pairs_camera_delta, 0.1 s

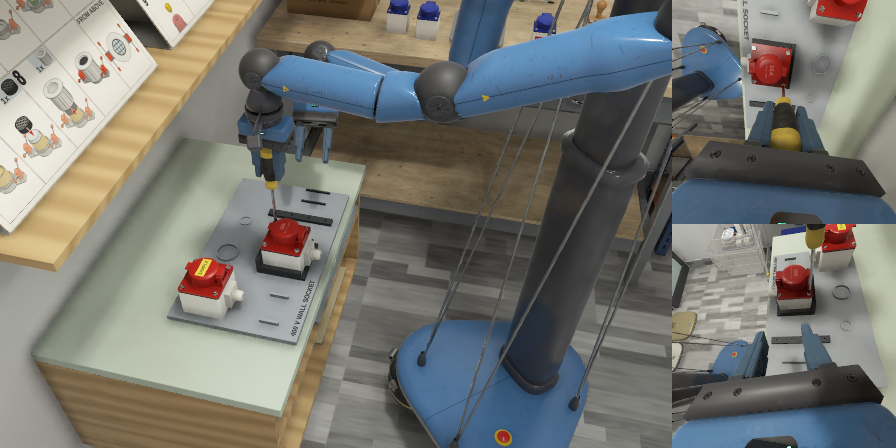R -52 -148 1394, -8 99 -10, -99 -7 8, 47. L -130 -106 1260, 0 72 70, -95 -21 22, 30. Base. Camera 1025, -1 -72 -69

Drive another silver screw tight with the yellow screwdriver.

R: position x=+0 y=+0 z=+0 | L: position x=+0 y=+0 z=+0 rotation rx=-0.2 ry=+0.3 rz=-0.1 grip=-30 | base forward=+0 left=+0 turn_left=+0.0
